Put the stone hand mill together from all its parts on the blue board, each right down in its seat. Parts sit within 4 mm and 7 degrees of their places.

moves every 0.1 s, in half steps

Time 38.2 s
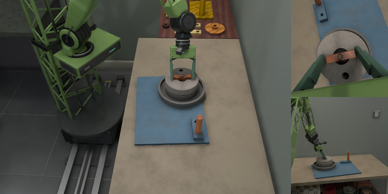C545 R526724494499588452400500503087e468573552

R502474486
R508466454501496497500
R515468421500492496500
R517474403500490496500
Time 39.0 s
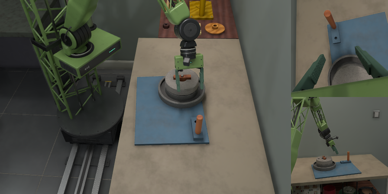C545 R532715462506588453400502491087e463575537

R521494394496484500500
R521496394494484501500
R521502394494484501500
R518512395496486500500
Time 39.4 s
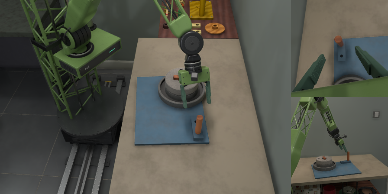C545 R536714439512586451402501479087e464581525

R515530412496490500500
R509556451496494502500
R504570485
R502562499500498500500
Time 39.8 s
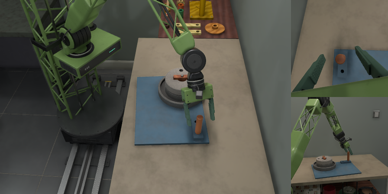C545 R538724426513586450403500474087e469589514

R498542501
R501524502
R501512502
R500508500
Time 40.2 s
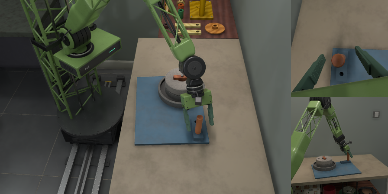C545 R538731426514586450404500473087e472592512

hold
R500502500
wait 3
R500500500500500500460
R500500500500500500460
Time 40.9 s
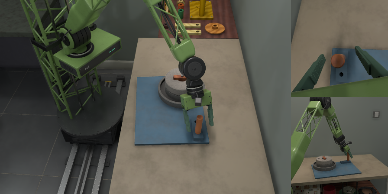C545 R538731426514586450404500473087e472593512

R500500500500500500460
R500500500500500500460
R500500500500500500460
R500500500500500500460
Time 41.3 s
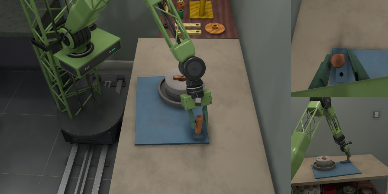C545 R538731426514586450404500473037e472593512

R500500500500500500473
hold
hold
hold
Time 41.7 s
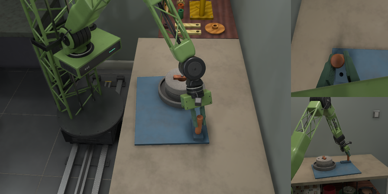C545 R538731426514586450404500473023e472593512

R500496500
R500490500
R500478500
R500462500
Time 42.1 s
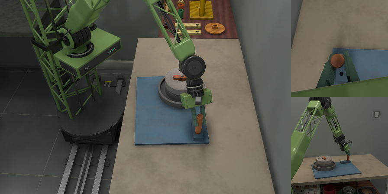C545 R538729426514586450404500473023e471591512

R501442502499502498500
R502424504496502496500
R501414511493500495500
R497408526492500493500
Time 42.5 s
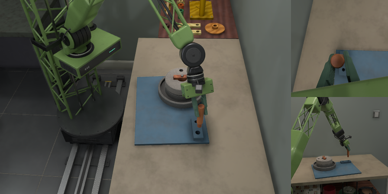C545 R539714427516584448403502474023e465584519

R493412546494500492500
R491426567495500494500
R490446583498498496500
R490466597499496498500
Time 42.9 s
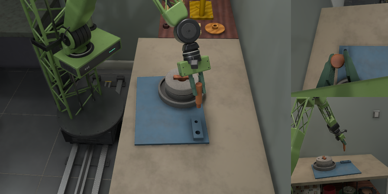C545 R537698441520581445404505473023e456573533

R487482600500494500500
R487494605503494501500
R487498605504494503500
R487500605504494503500
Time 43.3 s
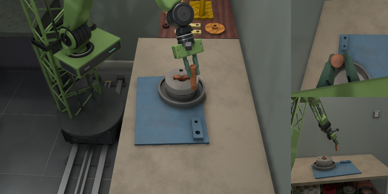C545 R534695463522581446405505469023e450566546

R487502605503492501500
R485504605503492501500
R487506605502492504500
R486514603503490505500
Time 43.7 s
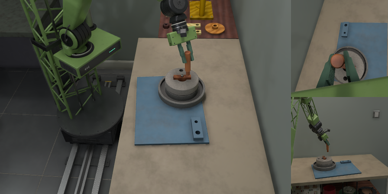C545 R531696486524582448407504464023e445561558

R488522597504490504500
R488532584504492504500
R492538564505494506500
R494540537505496506500
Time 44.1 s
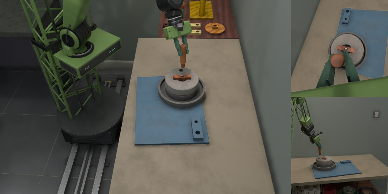C545 R528702504524584452409502458023e445560565

R496534515503498505500
R500524504
R499512503501500502500
R500506500
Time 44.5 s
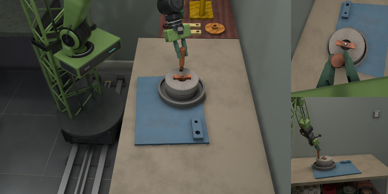C545 R528707506522586453410500457023e449561564

hold
hold
R500500500
hold
hold
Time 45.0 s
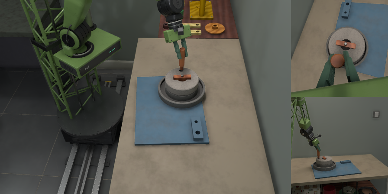C545 R528708506522586453410500457023e450562564

R498502501
R498506501
R500510500
R500514500503500501500
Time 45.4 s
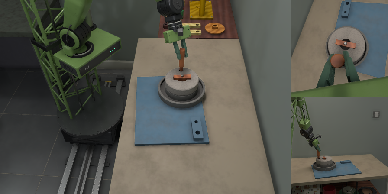C545 R528709507522586453410500457023e451562563

R500518500
R500522500500500500500
R500528500
R500534500
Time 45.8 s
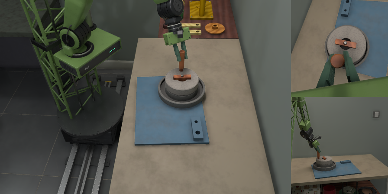C545 R528712507522586453410500457023e453563562

R500538500
R500538500
R500538500
R500538500
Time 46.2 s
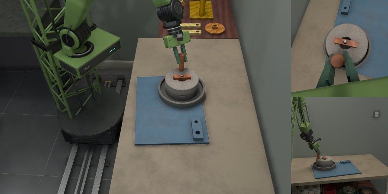C545 R528715507523585453410500457023e456564561

R501540497
R501538497
R501524497
R503510496
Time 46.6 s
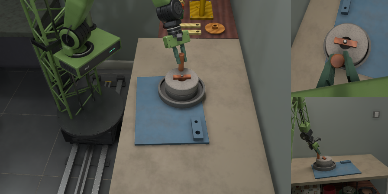C545 R528715507523585453410500457023e456564561

R503506496
hold
hold
R500500500500500500500
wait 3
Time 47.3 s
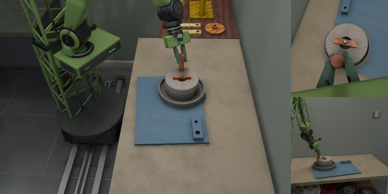C545 R528715507522586454410500457023e455564561

R500500500500500500522
hold
hold
hold
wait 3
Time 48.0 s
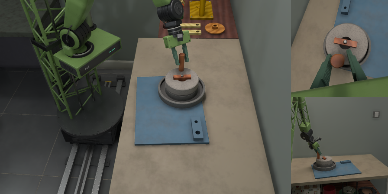C545 R528715507522586454410500457045e455564561

hold
hold
R497492504
R495482509
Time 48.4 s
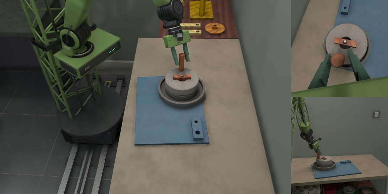C545 R527714507522586454410500457045e455564561

R491460518
R488440526
R486430529
R486432527
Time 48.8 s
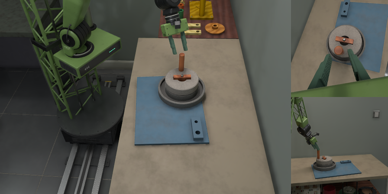C545 R525701512522586453410500457045e444559568

R490448521
R492466515
R499486507
R498494501
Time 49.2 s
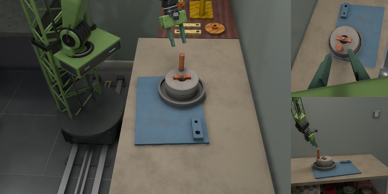C545 R524695515522586454410500457045e436556572

hold
hold
hold
hold
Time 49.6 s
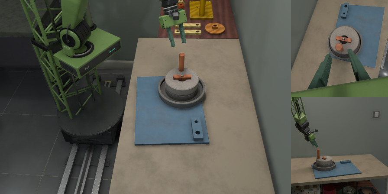C545 R524695515522586454410500457045e436556572

hold
hold
hold
hold
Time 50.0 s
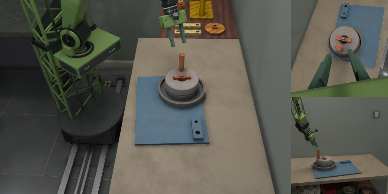C545 R524695515522586454410500457045e436556572

done
